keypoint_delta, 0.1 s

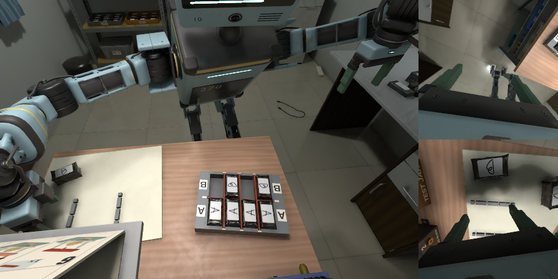R -392 509 190, 1 100 0, -43 1 90, 89. L 431 347 507, 0 100 0, -96 0 -29, 110. Base. Camera 595, 0 76 65, 100 0 0

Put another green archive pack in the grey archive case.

R451504490491500496506499502 L500500500 B500500500
